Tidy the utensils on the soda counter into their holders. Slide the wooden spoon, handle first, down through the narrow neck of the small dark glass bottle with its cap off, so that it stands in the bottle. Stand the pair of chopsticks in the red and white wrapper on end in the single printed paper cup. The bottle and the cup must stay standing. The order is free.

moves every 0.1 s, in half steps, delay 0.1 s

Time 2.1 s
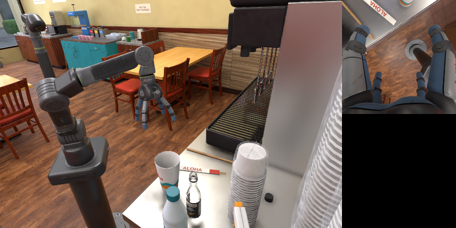C529 R477609436509598480407515533150t500414647i586500647m500586647r414500647e386573426

hold
R504502501500498500500t500506500i494500500m500494500r506500500
R511508501500496500500t500512500i489500500m500489500r511500500
R523518499501490498500i489500500m500489500r511500500
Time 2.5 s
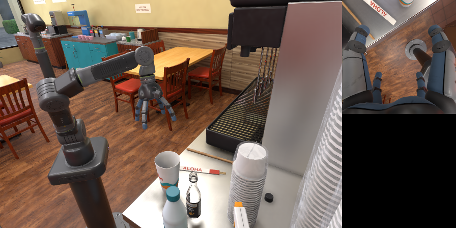C529 R477610436509598480407515533149t500417647i582500647m500582647r418500647e387574426

R537528499503484495500t500509499i490500499m500490499r510500499
R547538498503480495500t500506500i489500500m500489500r511500500
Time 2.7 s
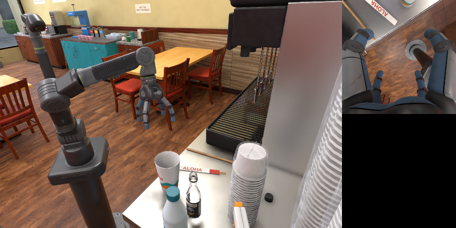C529 R479611436510598481406516530133t500426647i575500647m500575647r425500647e388575425

R556544500503476495500t500506500i489500500m500489500r511500500
R558546499503476495500t500505500i488500500m500488500r512500500
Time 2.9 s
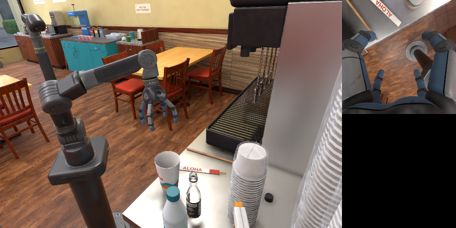C529 R483614436512598482405517525123t500429647i568500647m500568647r432500647e391577423

R560546498505476496500t500506500i489500500m500489500r511500500
R558546499506476498500t500507500i489500500m500489500r511500500
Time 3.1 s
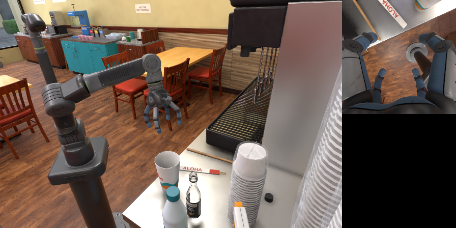C529 R487617436514598483403517519116t500432647i563500647m500563647r437500647e392578422

R559548501504476501500t500508500i488500500m500488500r512500500
R559548501505476503500t500509500i488500500m500488500r512500500
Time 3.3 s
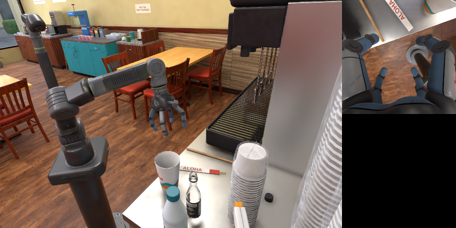C529 R493622436516598487402518511103t500437647i556500647m500556647r444500647e398582420

R559550501506476505500t500509500i488500500m500488500r512500500
R558550499506476506500t500509500i488500500m500488500r512500500
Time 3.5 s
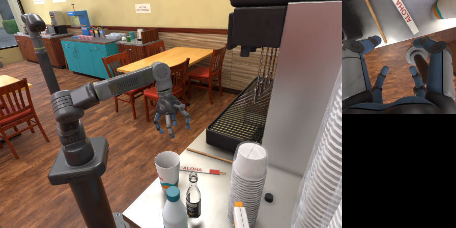C529 R498626436516598489401516505090t500442647i548500647m500548647r452500647e403586420

R557550501507476510500t500509500i488500500m500488500r512500500
R557550501506478513500t500512500i487500500m500487500r513500500
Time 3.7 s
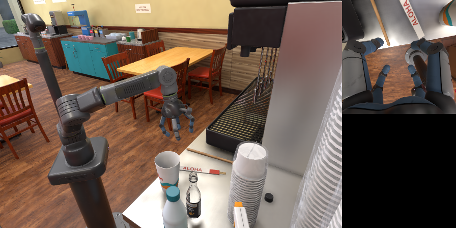C529 R503630436514599492401514498078t500448647i542500647m500542647r458500647e408590420

R555550502507478515500t500512500i487500500m500487500r513500500
R555552502507478515500t500512500i494500500m500494500r506500500
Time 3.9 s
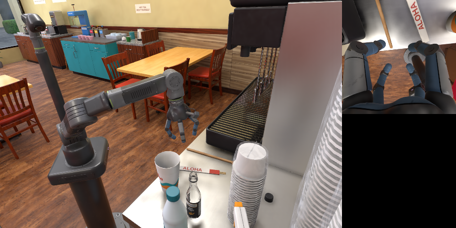C529 R507634437511599495401510492064t500455647i535500647m500535647r465500647e415594422

R552552501507480517500t500512500i494500500m500494500r506500500
R549554502507480517500t500512500
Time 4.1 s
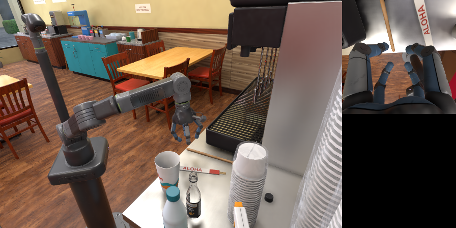C529 R511637437508600497401507487054t500460647i530500647m500530647r470500647e418596423

R545552503507482517500t500504499i491500498m500491498r509500498
R537546503506484513500t500512495i480500491m500480491r520500491
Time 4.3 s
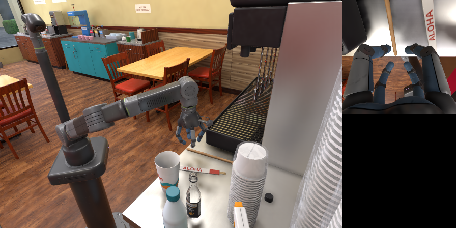C529 R515642437503600499402502482045t500468647i528500647m500528647r472500647e425601427

R528536502505488509500t500501499i499500499m500499499r501500499
R515524502502494506500t500502501i506500502m500506502r494500502
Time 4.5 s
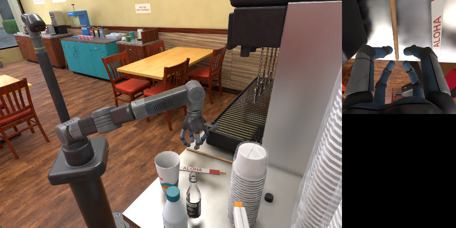C529 R519647437497600502403498476028t500474644i517500643m500517643r483500643e432608433

hold
Ri506500502m500506502r494500502
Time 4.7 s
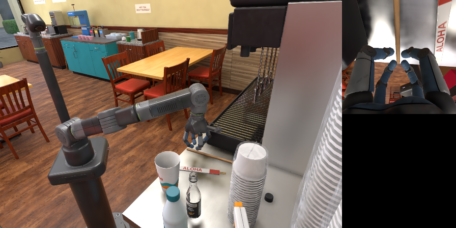C529 R520649438496600503403496474035t500473646i523500645m500523645r477500645e434609435

hold
hold
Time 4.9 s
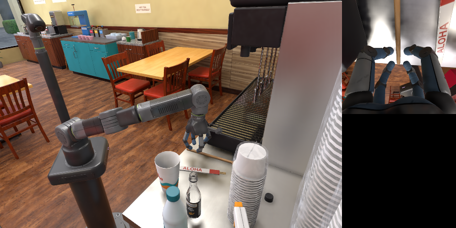C529 R520649437495600502403496474038t500473646i527500647m500527647r473500647e434609435

R504504499
R506510498500498500500
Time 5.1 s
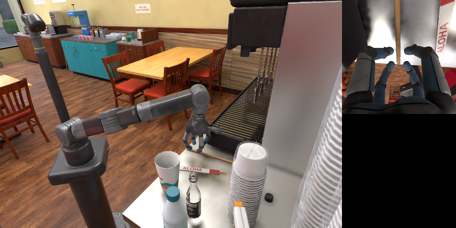C529 R520649438495600502403496474038t500473647i527500646m500527646r473500646e434609435

R510518497
R510524499
